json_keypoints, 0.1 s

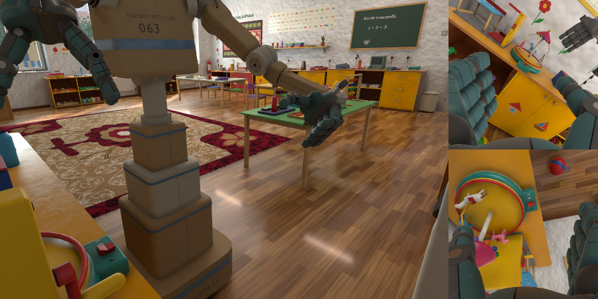R 428 -434 1043, 26 -9 -96, 28 96 -1, 156, tips 0 -96 181, 43 93 184, 14 93 184, -14 93 184, -43 93 184. L 609 136 926, 10 -99 -4, -79 -10 60, 102, tips 0 68 181, 43 -60 184, 14 -60 184, -14 -60 184, -43 -60 184. Camera 1003 -554 1107, -68 65 -34, 69 72 -2
{"right": {"points": [396.7, -423.6, 1158.8, 402.7, -518.6, 1044.2, 452.7, -349.4, 1042.4], "thumb": [0.0, -95.9, 180.6], "index": [42.7, 92.9, 183.7], "middle": [14.2, 92.9, 183.7], "ring": [-14.2, 92.9, 183.7], "little": [-42.7, 92.9, 183.7]}, "left": {"points": [596.6, 255.1, 930.7, 560.4, 129.4, 962.7, 657.0, 142.1, 889.1], "thumb": [0.0, 67.8, 180.8], "index": [42.7, -60.1, 183.8], "middle": [14.2, -60.1, 183.8], "ring": [-14.2, -60.1, 183.8], "little": [-42.7, -60.1, 183.8]}}

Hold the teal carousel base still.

{"right": {"points": [416.8, -417.6, 1153.8, 426.5, -516.5, 1042.9, 488.3, -351.3, 1041.3], "thumb": [0.0, -95.8, 180.6], "index": [42.7, 92.8, 183.7], "middle": [14.2, 92.8, 183.7], "ring": [-14.2, 92.8, 183.7], "little": [-42.7, 92.8, 183.7]}, "left": {"points": [597.0, 198.4, 920.7, 570.5, 75.4, 955.1, 640.0, 82.0, 880.3], "thumb": [0.0, 56.7, 180.8], "index": [42.7, -49.1, 183.8], "middle": [14.2, -49.1, 183.8], "ring": [-14.2, -49.1, 183.8], "little": [-42.7, -49.1, 183.8]}}
